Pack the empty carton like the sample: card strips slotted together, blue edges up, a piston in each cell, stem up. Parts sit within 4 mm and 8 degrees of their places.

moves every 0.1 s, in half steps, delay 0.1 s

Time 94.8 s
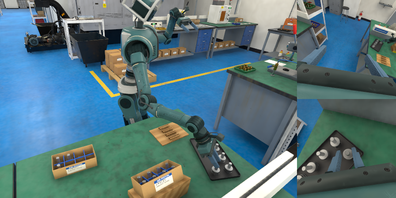C531 R586668393555579473455500410030e504631461 L585563613563548438428504430110e543597691

R502512500
R500506500
hold
hold
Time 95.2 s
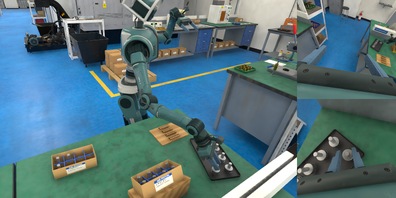C531 R587671392555579473455500410030e505631462 L585563613563548438428504430110e543597691

R500500500498498500470
hold
R500500500500500500500
hold
hold
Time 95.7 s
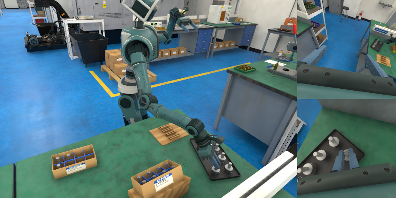C531 R587671392555579473456500410013e505631462 L585563613563548438428504430110e543597691

hold
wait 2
R500482500
R496460500
R484434503500506500500
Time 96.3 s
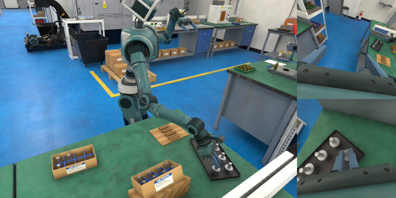C531 R587668392555579473456500410013e505631461 L585563613563548438428504430110e543597691

R470418506500512500500e472502494
R443428512500514500500e454514501
R417450519502514500500e433524510
R401474522502512500500e423530521
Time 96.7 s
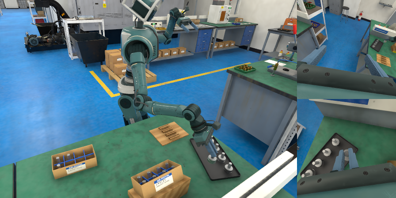C531 R578653394553579468449500414013e498632460 L585563613562548438428504430110e543597691

R395490523500512500500e422532531
R393500521500512500500e424530537
R391502517500512500500e428526541
R391502513500512500500e434522540
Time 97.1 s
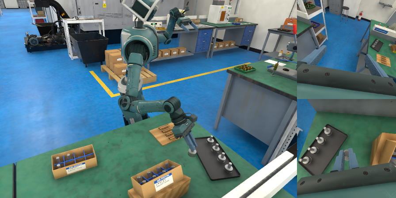C531 R555650399550578463441500419013e481639467 L585563613562548438428504430110e543596691

R390500511502512502500e439518542
R390502507502512502500e443514542
R390502503500512500500e445510542
R390502499500512500500e448506539
